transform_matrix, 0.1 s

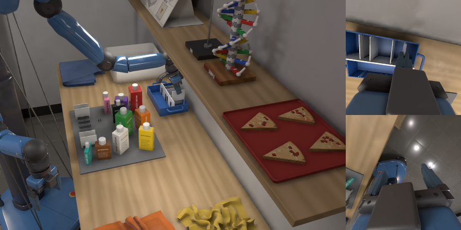R 439 -299 152, 0 0 -100, 0 -100 0, 94. L 522 628 114, 20 22 -96, 72 -69 0, 2. Base. Camera 1168 -848 1133, -33 73 -59, 90 44 4
right matrix: 1.000 0.000 0.000 0.439 0.000 -1.000 0.000 -0.299 0.000 0.000 -1.000 0.152; gripper: 0.094
left matrix: 0.663 0.721 0.202 0.522 0.688 -0.693 0.215 0.628 0.295 -0.003 -0.955 0.114; gripper: 0.002
base: 0.000 0.000 0.000

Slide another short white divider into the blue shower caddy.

left matrix: 0.663 0.721 0.201 0.522 0.689 -0.693 0.214 0.628 0.293 -0.004 -0.956 0.103; gripper: 0.000
